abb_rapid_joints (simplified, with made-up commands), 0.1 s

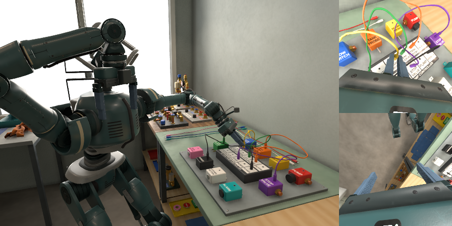R joints 156 45 -110 107 -38 105 -119, 300 -189 367, 0 0 -100, 0 100 0, 110. L joints 76 78 -78 121 51 -61 -124, 514 345 106, 71 4 -70, 5 -100 0, 10. Torso joints 295. Base. Camera 750 -601 519, -54 80 -27, 83 55 -3
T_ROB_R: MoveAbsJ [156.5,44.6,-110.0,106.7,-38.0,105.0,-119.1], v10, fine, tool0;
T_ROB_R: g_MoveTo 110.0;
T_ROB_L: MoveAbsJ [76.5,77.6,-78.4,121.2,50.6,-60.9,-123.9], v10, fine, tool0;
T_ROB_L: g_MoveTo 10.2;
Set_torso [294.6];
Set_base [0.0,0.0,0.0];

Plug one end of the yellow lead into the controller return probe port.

T_ROB_L: MoveAbsJ [76.1,78.1,-78.5,121.3,50.2,-60.6,-123.6], v20, fine, tool0;
T_ROB_L: g_MoveTo 0.2;
Set_base [-0.2,0.0,0.0];
